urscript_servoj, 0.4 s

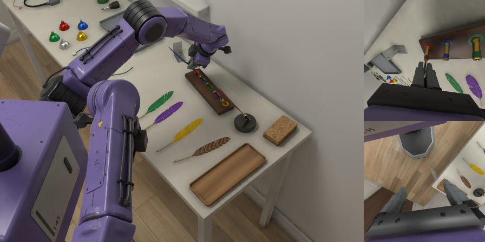R joints 121 11 100 106 84 117 -120, 288 56 303, 0 0 -100, 0 100 0, 94. L joints 129 29 -34 74 137 69 -41, 367 677 78, -42 31 -85, 3 -94 -35, 9. Torso joints 647. Camera 474 -368 965, -10 65 -76, 99 10 -4
servoj([2.1091, 0.2004, 1.7382, 1.8573, 1.4715, 2.0437, -2.0971]) # right
rq_move(0) # right
servoj([2.2500, 0.5110, -0.5888, 1.2931, 2.3834, 1.2021, -0.7185]) # left
rq_move(232) # left
set_torso([0.647])

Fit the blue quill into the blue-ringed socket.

servoj([2.2775, 0.5001, -0.6014, 1.3191, 2.3793, 1.2028, -0.7193]) # left
rq_move(255) # left
